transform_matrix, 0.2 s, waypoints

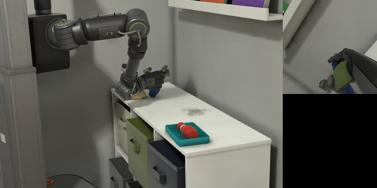R 504 -125 133, 72 67 17, 68 -73 1, 54, tips 16 15 113, 26 85 113, 7 85 114, -12 46 64, -26 44 58. Camera -742 -1693 546, 57 78 -25, 80 -60 -4
matrix: -0.131 0.680 0.721 0.504 -0.110 -0.733 0.671 -0.125 0.985 0.009 0.171 0.133; gripper: 0.054; thumb: 0.016 0.015 0.113; index: 0.026 0.085 0.113; middle: 0.007 0.085 0.114; ring: -0.012 0.046 0.064; little: -0.026 0.044 0.058

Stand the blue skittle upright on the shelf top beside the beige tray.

matrix: -0.132 0.681 0.721 0.503 -0.110 -0.732 0.672 -0.109 0.985 0.009 0.172 0.139; index: 0.025 0.085 0.113; little: -0.025 0.044 0.058
